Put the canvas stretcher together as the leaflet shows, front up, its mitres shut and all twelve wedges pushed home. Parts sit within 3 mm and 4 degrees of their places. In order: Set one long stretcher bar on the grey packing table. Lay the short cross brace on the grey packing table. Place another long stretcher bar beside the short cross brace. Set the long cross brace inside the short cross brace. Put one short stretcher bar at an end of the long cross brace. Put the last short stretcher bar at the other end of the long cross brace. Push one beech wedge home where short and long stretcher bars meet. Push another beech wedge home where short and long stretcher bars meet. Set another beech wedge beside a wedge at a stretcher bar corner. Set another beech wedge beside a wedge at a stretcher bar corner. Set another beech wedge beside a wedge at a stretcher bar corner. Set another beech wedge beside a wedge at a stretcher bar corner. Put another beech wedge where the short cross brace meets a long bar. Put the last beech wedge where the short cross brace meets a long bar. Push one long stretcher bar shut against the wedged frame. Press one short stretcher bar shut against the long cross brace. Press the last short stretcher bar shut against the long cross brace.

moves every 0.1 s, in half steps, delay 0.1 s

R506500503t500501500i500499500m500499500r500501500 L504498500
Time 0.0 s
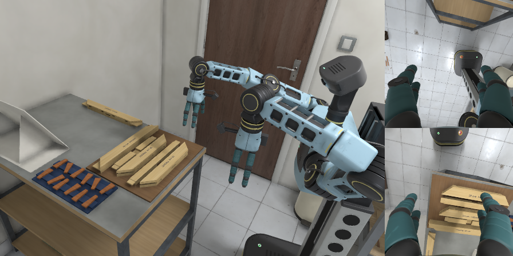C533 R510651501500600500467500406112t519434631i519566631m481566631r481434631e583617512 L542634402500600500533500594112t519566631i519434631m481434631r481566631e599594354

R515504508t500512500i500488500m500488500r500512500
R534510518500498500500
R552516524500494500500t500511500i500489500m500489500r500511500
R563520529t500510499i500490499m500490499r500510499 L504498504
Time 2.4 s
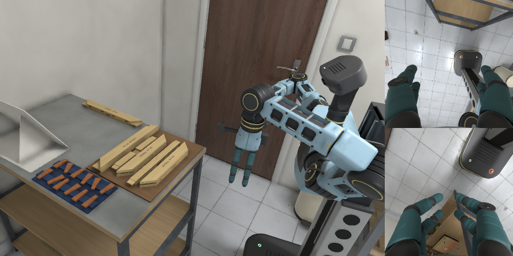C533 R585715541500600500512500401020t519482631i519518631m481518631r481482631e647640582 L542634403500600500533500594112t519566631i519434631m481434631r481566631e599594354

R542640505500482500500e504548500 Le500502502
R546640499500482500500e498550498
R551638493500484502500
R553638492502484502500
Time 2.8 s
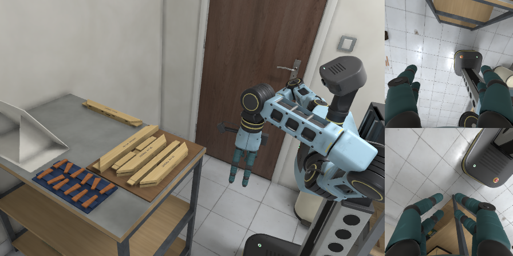C533 R592738542501600500521499402020t519482631i519518631m481518631r481482631e647648582 L542634403500600500533500594112t519566631i519434631m481434631r481566631e599595354

R553638490502484502500e481552494
R554636488500484502500
R556636486500484500500
R556636486500484502500e474568483
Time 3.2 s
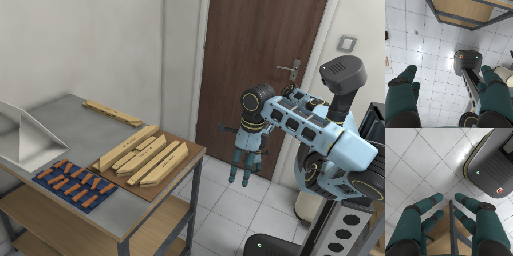C533 R600760540500600500530500405020t519482631i519518631m481518631r481482631e643656580 L542634403500600500533500594112t519566631i519434631m481434631r481566631e599594354

R558636486500484502500
R558636484500484502500
R558634482500484500500
R560634480500482500500
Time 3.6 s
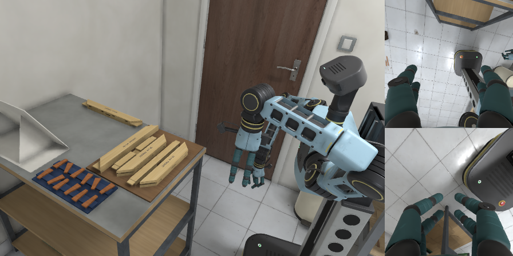C533 R610783538500600500538500408020t519482631i519518631m481518631r481482631e638668576 L542634403500600500533500594112t519566631i519434631m481434631r481566631e599594354

R560632480500480500500
R563630479500480502500
R563630479500480502500
R563628477502480502500
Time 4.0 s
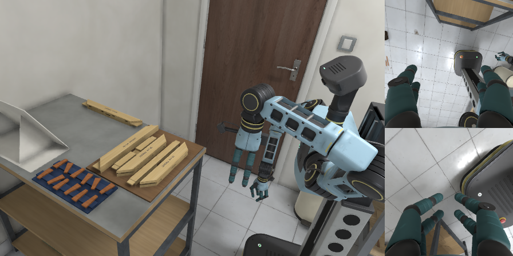C533 R619805534500600499548499413020t519482631i519518631m481518631r481482631e636683568 L542634403500600500533500594112t519566631i519434631m481434631r481566631e599594354

R563628477502480500500
R563628477502480500500
R555608480500482500500
R538568488
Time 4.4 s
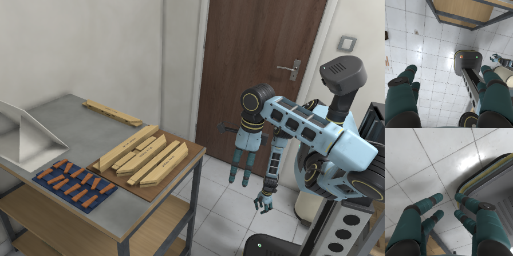C533 R628824531500600500557500418020t519482631i519518631m481518631r481482631e636695557 L542634403500600500533500594112t519566631i519434631m481434631r481566631e599594354

R519530494
hold
hold
hold
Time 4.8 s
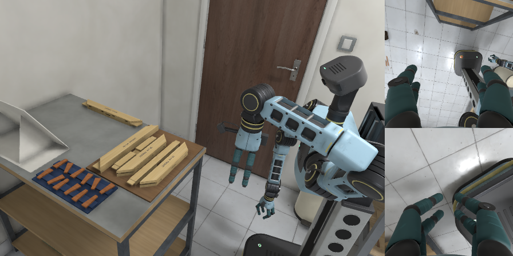C533 R632830530500600500560500420020t519482631i519518631m481518631r481482631e638701549 L542634402500600500533500594112t519566631i519434631m481434631r481566631e599594354

hold
B504495502
B511486506
B520476511
B529467516
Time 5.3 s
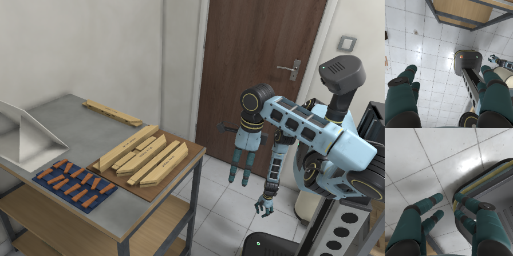C533 R629830534500600500561500421020t519482631i519518631m481518631r481482631e636701551 L542634404500600501532499595112t519566631i519434631m481434631r481566631e599594356

B535460519
B539455521
B541452522
B541452523
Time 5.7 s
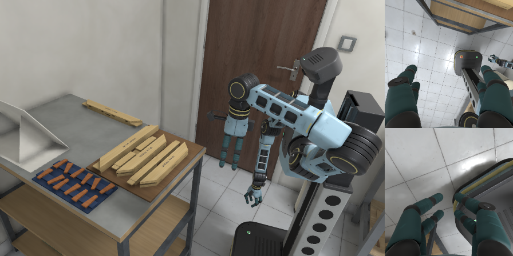C533 R613830558500600500566500425020t519482631i519518631m481518631r481482631e619701577 L534634424500600500525500597112t519566631i519434631m481434631r481566631e595594380

B539455522
B535460519
B528467515
B520476511
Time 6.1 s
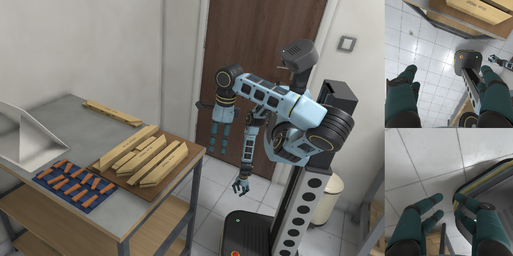C533 R599831577501600499570499429020t519482631i519518631m481518631r481482631e603701596 L527634440500600500520500598112t519566631i519434631m481434631r481566631e590594398

B511487506
B505494503
B505490504
B511479509
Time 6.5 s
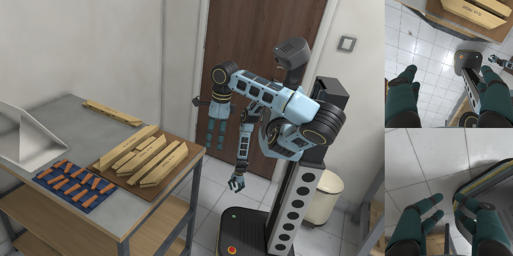C533 R595830582500600500571500430020t519482631i519518631m481518631r481482631e599701602 L526634442500600500518500598112t519566631i519434631m481434631r481566631e590595403

B517467513
B523457517
B527449520
B529445522
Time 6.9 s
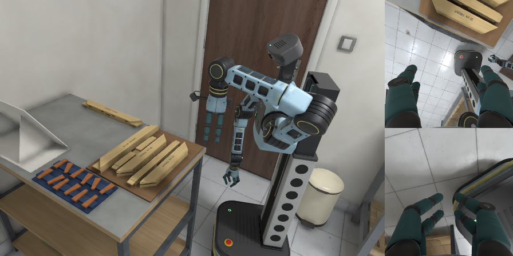C533 R585830600500600500574500433020t519482631i519518631m481518631r481482631e588701619 L523634457500600500514500599112t519566631i519434631m481434631r481566631e588594421

B529444523
B529446522
B527450520
B523457517
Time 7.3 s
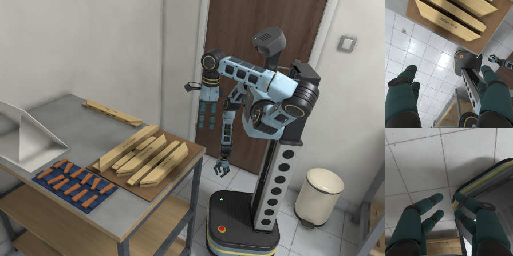C533 R571830622500600500579499438020t519482631i519518631m481518631r481482631e573701642 L518634476500600500507500600112t519566631i519434631m481434631r481566631e586594443

B518466514
B512477510
B506489505
B505494502
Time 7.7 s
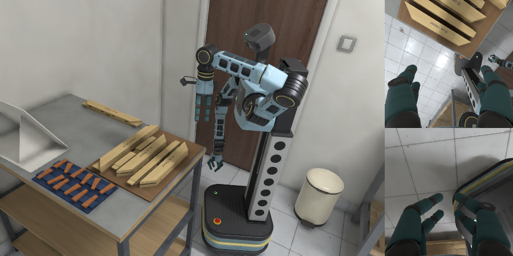C533 R564830632500600499580499441020t519482631i519518631m481518631r481482631e566701651 L516634485500600500504500600112t519566631i519434631m481434631r481566631e585595453

B511491504
B522483509
B532475513
B539468516
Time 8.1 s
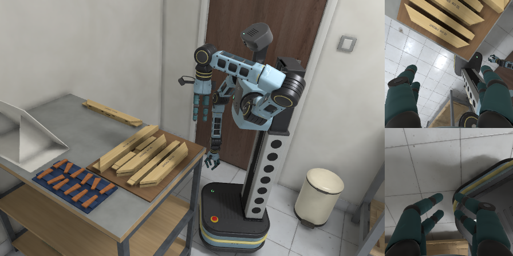C533 R555830638500600500582500443020t519482631i519518631m481518631r481482631e555701658 L511634488500600500502500600112t519566631i519434631m481434631r481566631e579594461

B545464519
B549461521
B551460521
B550460520
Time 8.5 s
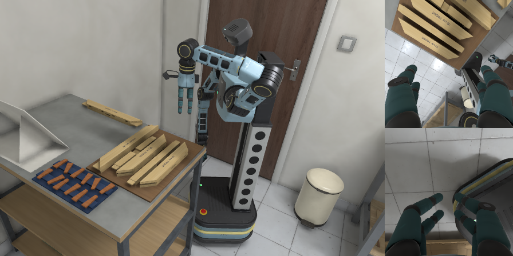C533 R530830652500600500585500448020t519482631i519518631m481518631r481482631e530701672 L494634501500600500496500600112t519566631i519434631m481434631r481566631e565594476

B547462519
B542466518
B535472515
B526479511
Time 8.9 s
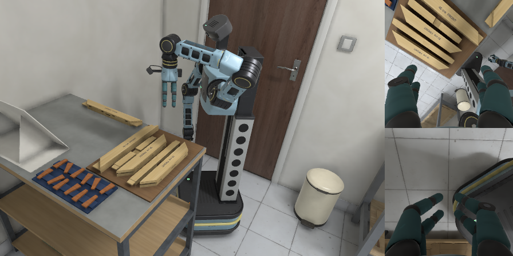C533 R508830664501600500588499452020t519482631i519518631m481518631r481482631e506701683 L479634511500600500491500600112t519566631i519434631m481434631r481566631e552594490

B517486507
B508494503
B506494503
B513488507
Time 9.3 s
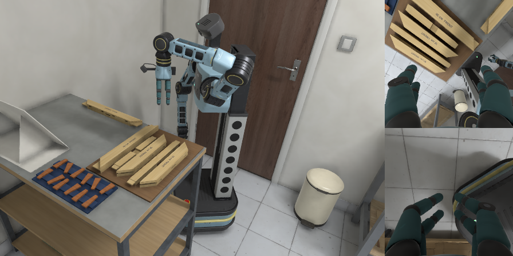C533 R502830667500600500588500453020t519482631i519518631m481518631r481482631e500701686 L476634513500600500489500599112t519566631i519434631m481434631r481566631e548595494

B524479512
B534471516
B541464519
B545460521
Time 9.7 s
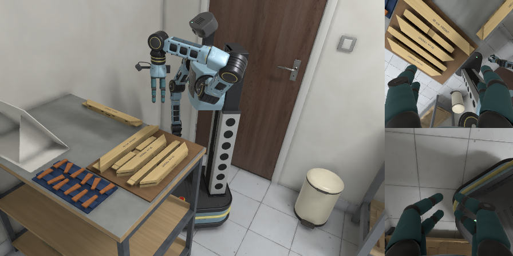C533 R484830675500600500590500457020t519482631i519518631m481518631r481482631e481701694 L465634520500600500485500599112t519566631i519434631m481434631r481566631e538594504

B547459522
B547460522
B544462521
B538466519
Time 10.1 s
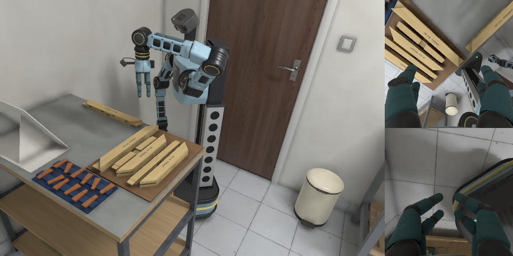C533 R458830685501600500593499463020t519482631i519518631m481518631r481482631e454701704 L449634530500600500478500598112t519566631i519434631m481434631r481566631e523594518

B531473515
B522481510
B511490505
hold
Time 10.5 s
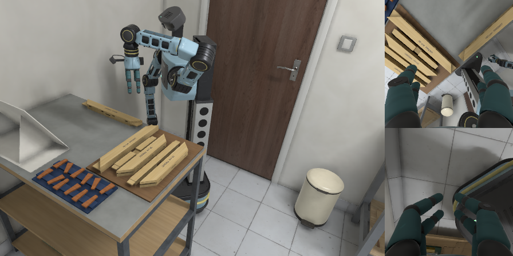C533 R444830690501600500594499466020t519482631i519518631m481518631r481482631e440701709 L440634535500600500475500597112t519566631i519434631m481434631r481566631e515595525

hold
hold
hold
hold
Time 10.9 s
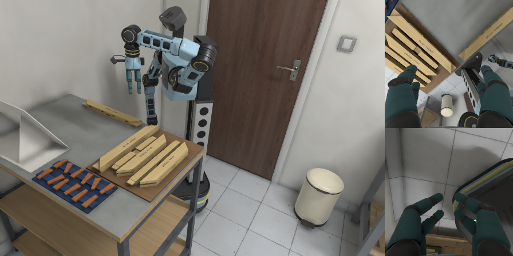C533 R445830690500600500594500466020t519482631i519518631m481518631r481482631e440701709 L441634534500600500475500597112t519566631i519434631m481434631r481566631e515594525

hold
hold
L500502504500502500500t500499500i500501500m500501500r500499500
L479522528500514500500t500488500i500512500m500512500r500488500
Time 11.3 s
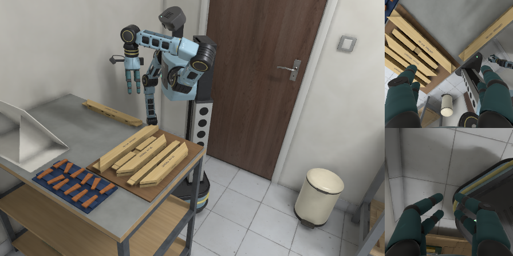C533 R445830690500600500594500466020t519482631i519518631m481518631r481482631e440701709 L441634534500600500475500597112t519566631i519434631m481434631r481566631e515594525

L454546553500528500500e447498484
L436566573500538500500t500489500i500511500m500511500r500489500e426496482
L431578581500542500500t500489499i500511499m500511499r500489499e412504476
L431582581502542502500t500489500i500511500m500511500r500489500e407502486
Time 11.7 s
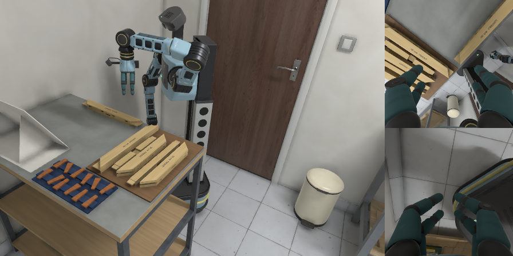C533 R444830690500600500594500466020t519482631i519518631m481518631r481482631e440701709 L432643544501600499493501600089t519552631i519447631m481447631r481553631e504593523

L433586581502542502500t500489500i500511500m500511500r500489500e401508487
L433586579504540502500t500488500i500512500m500512500r500488500e396514491
L433588579504540502500t500499500i500506500m500506500r500494500e389528488
L433590577504540502500t500491499i500513499m500513499r500487499e384540489
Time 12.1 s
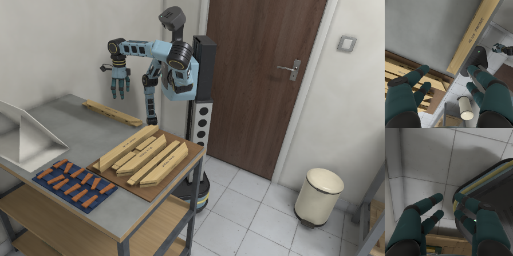C533 R445830690500600500594500466020t519482631i519518631m481518631r481482631e440701709 L420657556502600499516501599063t519539631i519460631m481460631r481540631e487594522

L435592577504540504500t500496500i500504500m500504500r500496500e380552493
L435592577504540504500i500504500m500504500r500496500e382562497
L437592576504538504500t500488499i500518497m500518497r500482497e386560510
L440592572504536502500t500500501i500501500m500501500r500499500e397552525
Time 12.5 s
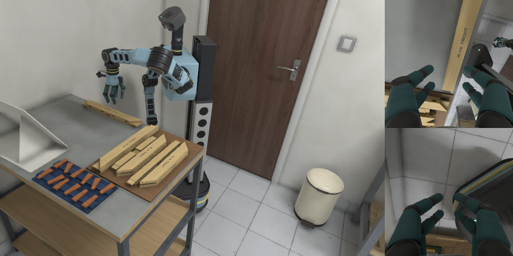C533 R444830690500600500594500466020t519482631i519518631m481518631r481482631e440701709 L409672568501600499537501593051t519533631i519467631m481467631r481533631e467603522

L447588565504532502500t500502500i500498500m500498500r500502500e408552528
L463564544502524502500e438542519
L481534524
hold
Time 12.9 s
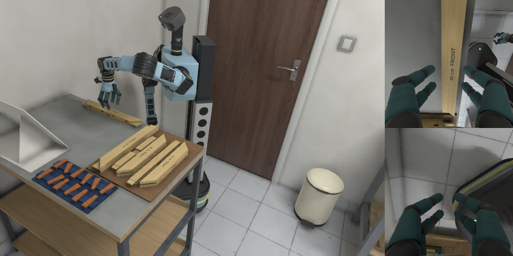C533 R444830690500600500594500466020t519482631i519518631m481518631r481482631e440701709 L402684577501600499550500586053t519535631i519466631m481466631r481534631e455609526

L500502502
L502500500502500502500
L500500500
hold
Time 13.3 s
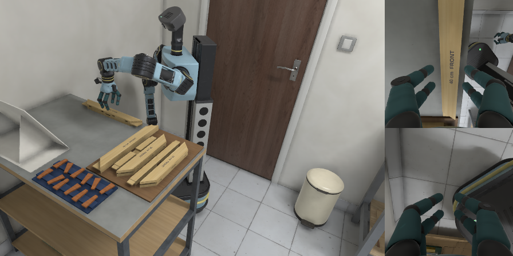C533 R445830690500600500594500466020t519482631i519518631m481518631r481482631e440701709 L401684577500600500551500586054t519535631i519465631m481465631r481535631e455610526

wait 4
L504498500
hold
hold
hold
L502518500i500499500m500499500r500501500
L504536500e486520496
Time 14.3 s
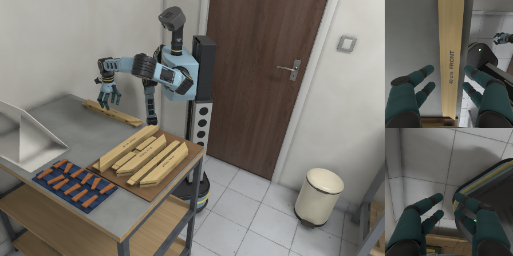C533 R444830690500600500594500466020t519482631i519518631m481518631r481482631e440701709 L402685577500600500551500586054t519535631i519465631m481465631r481535631e455610525

L504550502e482528496
L504550502e482530496
L502544502e486526496
L502536500e488522497
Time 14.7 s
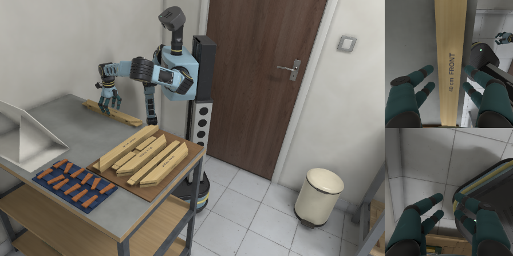C533 R445830690500600500594500466020t519482631i519518631m481518631r481482631e440701709 L402693577500600500551500586055t519535631i519465631m481465631r481535631e452614525

L504524500
hold
hold
hold
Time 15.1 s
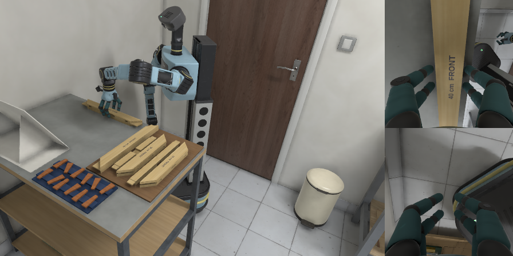C533 R445830690500600500594500466020t519482631i519518631m481518631r481482631e440701709 L402696577500600500551500586055t519535631i519465631m481465631r481535631e451616524

hold
Lt500495500i500505500m500505500r500495500
hold
Lt500495500i500505500m500505500r500495500
Lt500495500i500505500m500505500r500495500
Lt500495500i500505500m500505500r500495500
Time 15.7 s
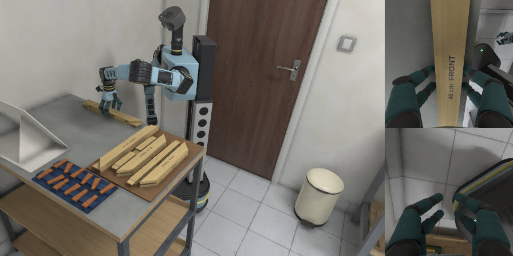C533 R444830690500600500594500466020t519482631i519518631m481518631r481482631e440701709 L402696577500600500551500586046t519531631i519469631m481469631r481531631e451616524

Lt500498500i500505500m500505500r500495500
Lt500489497i500517496m500517496r500483496
Lt500477492i500534487m500534487r500466487
Lt500471488i500542479m500542479r500458479
Lt500474490i500538482m500539482r500462482
Lt500477492i500536484m500536484r500466485
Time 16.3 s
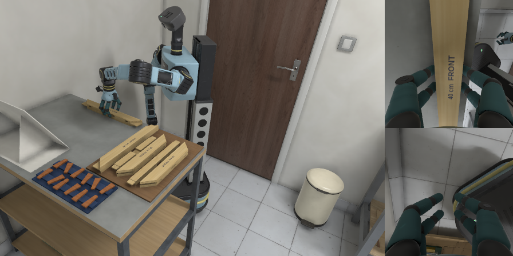C533 R444830690500600500594500466020t519482631i519518631m481518631r481482631e440701709 L402696577500600500551500586038t519527630i519472631m481472631r481527631e451616524

Lt500479493i500533486m500533486r500468487
L502486500t500481494i500532487m500532487r500470488
L502464500i500531488m500531488r500471489
L513438493t500482494i500530488m500530488r500472489
L534416486t500482495m500530489
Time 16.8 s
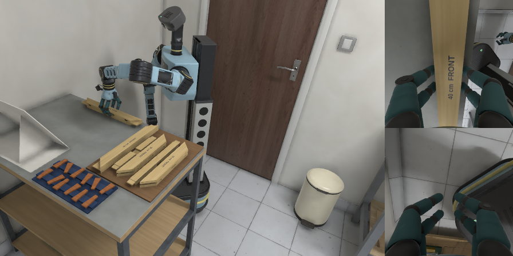C533 R444830690500600500594500466020t519482631i519518631m481518631r481482631e440701709 L402692577500600500551500586039t519527630i519472631m481472631r481527631e453614524

L553404476e562474467
L566400471e571478461
L572400470
L574400468
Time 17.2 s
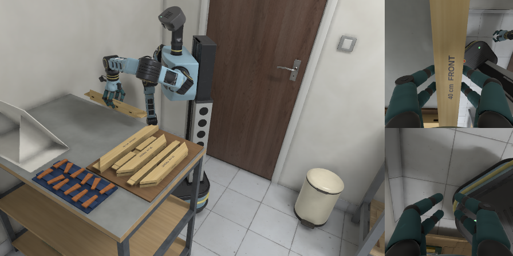C533 R445830690500600500594500466020t519482631i519518631m481518631r481482631e440701709 L411676573499600501551500586039t519527630i519472631m481472631r481527631e464610518

L574402468
L576402466
L578404466
L578404466e567506477
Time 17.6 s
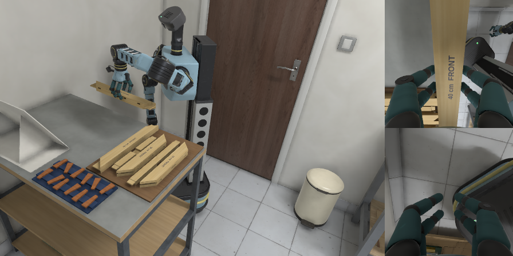C533 R445830690500600500594500466020t519482631i519518631m481518631r481482631e440701709 L423660568499600501551500586039t519527630i519472631m481472631r481527631e477608513

L580408466
L580414466
L568432471
L544458483
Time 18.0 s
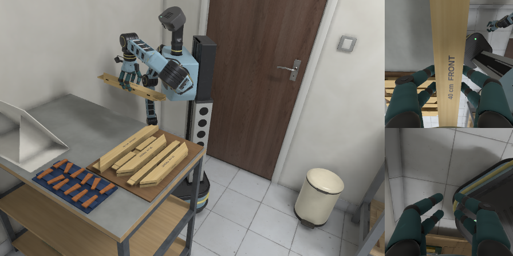C533 R445830690500600500594500466020t519482631i519518631m481518631r481482631e440701709 L435646562499600501551500586039t519527630i519472631m481472631r481527631e488610510

hold
hold
hold
L504498500
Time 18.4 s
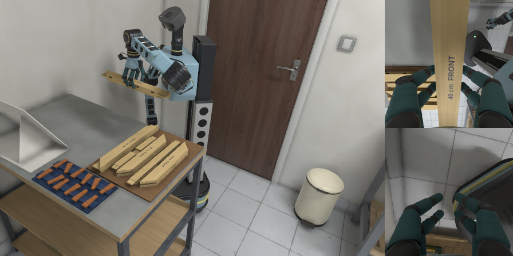C533 R444830690500600500594500466020t519482631i519518631m481518631r481482631e440701709 L438644561500600500551500586039t519527630i519472631m481472631r481527631e490610509

hold
R502496500 L504494500
R500488500e500488498 L502486500e498488500
R500478500e500478496 L502476500e496478500
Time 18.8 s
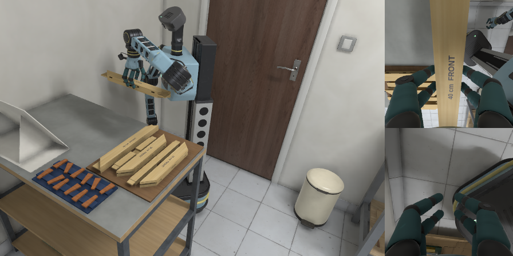C533 R445830690500600500594500466020t519482631i519518631m481518631r481482631e440701709 L438644561500600500551500586039t519527630i519472631m481472631r481527631e490610509

R500468500e500466496 L502466500e498466500
R502458500e500458498 L502458500e498456500
R502448500e500450502 L502446502e498448502
R500438500e497442508 L502436502e498442502
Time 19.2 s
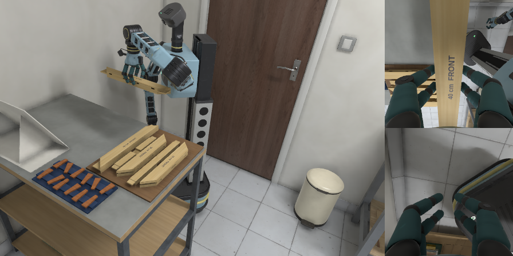C533 R445823690500600500594500466020t519482631i519518631m481518631r481482631e440695709 L438637561500600500551500586039t519527630i519472631m481472631r481527631e489604509

R500434500e495436511 L502432502e498438504
R500436500e497440508 L502436500e500440502
R500440502e498440504 L502438500e500442502
R502442500e500444502 L502442500e498444500
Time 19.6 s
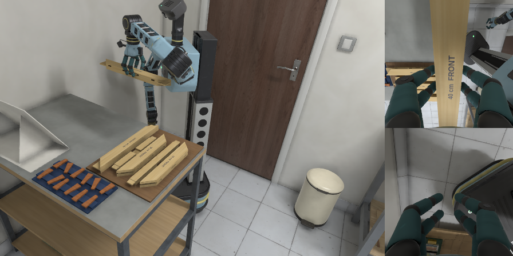C533 R444813690500600500594500466020t519482631i519518631m481518631r481482631e439684710 L438627561500600500551500586039t519527630i519472631m481472631r481527631e489594510

R502444500e500444500 L502442500e498444502
R502446500e500446498 L502444502e498444500
R500446500e500446498 L502444502e500444500
R500446500e500446498 L504444502e500444500
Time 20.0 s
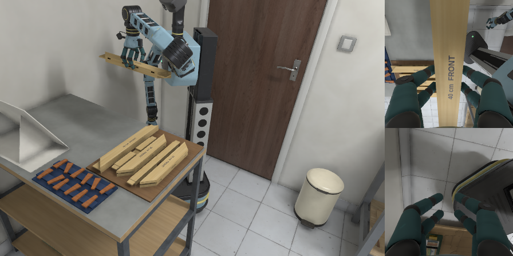C533 R445804690500600500594500466020t519482631i519518631m481518631r481482631e439675710 L438617561500600500551500586039t519527630i519472631m481472631r481527631e489585510

R500444500e500444500 L504442500e500444500
R502442500e498442502 L504440500e500442502
R502442500e498444502 L502442500e498444502
R500446500e500446500 L502444500e498444502
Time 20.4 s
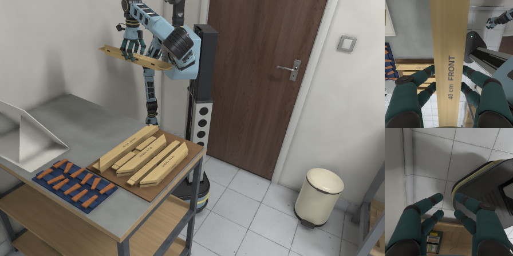C533 R445794690500600500594500466020t519482631i519518631m481518631r481482631e439666711 L438608561500600500551500586039t519527630i519472631m481472631r481527631e489576510

R500448502e500448498 L502446500e498446500
R500448502e500448496 L502446500e498446500
R502446500e500446498 L502444502e498444500
R502442500e500444502 L502442502e498442502
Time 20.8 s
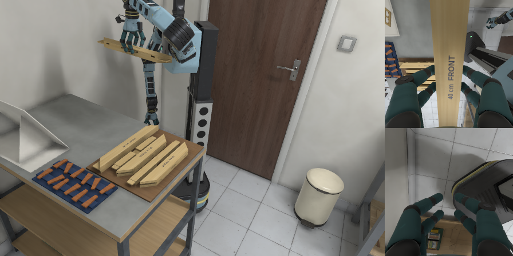C533 R444787690500600500594500466020t519482631i519518631m481518631r481482631e439660711 L438601561500600500551500586039t519527630i519472631m481472631r481527631e489569510

R502444500e500444500 L504442502e500444502
R502444500e500444500 L504442500e500444500
R500446500e500446498 L504444500e500444500
R500446500e500446498 L502444500e498444500
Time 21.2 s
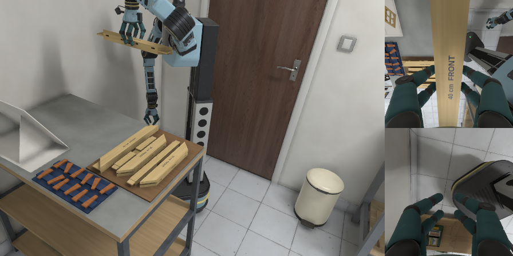C533 R444778690500600500594500466020t519482631i519518631m481518631r481482631e439651711 L438592561500600500551500586039t519527630i519472631m481472631r481527631e489560510

R502444500e500444500 L502442500e498444502
R502444500e500444500 L502444502e498444500
R502442502e500444502 L502442502e498442502
R502446502e500446498 L504444502e500444500
